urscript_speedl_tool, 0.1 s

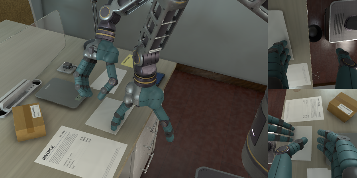R -118 829 1066, -15 81 -57, -93 8 35, 40, tips 0 -36 232, 37 34 235, 0 33 235, -37 34 235. L 100 889 921, 5 100 -3, 91 -6 -40, 202, tips 0 120 232, 37 -117 234, 0 -117 235, -37 -116 235. Camera 923, 4 60 80, 100 -7 0

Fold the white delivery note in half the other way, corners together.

speedl(in_tool([0.052, -0.089, -0.132, -0.45, 0.03, -0.30]), a=5) # right
rq_move(204) # right
set_thumb([0.000, 0.000, 0.000]) # right
set_index([0.000, 0.000, 0.000]) # right
set_middle([0.000, 0.000, 0.000]) # right
set_ring([0.000, 0.000, 0.000]) # right
speedl(in_tool([-0.101, 0.020, 0.005, 0.00, -0.04, 0.65]), a=5) # left
rq_move(0) # left
set_thumb([0.000, 0.000, 0.000]) # left
set_index([0.000, 0.000, 0.000]) # left
set_middle([0.000, 0.000, 0.000]) # left
set_ring([0.000, 0.000, 0.000]) # left
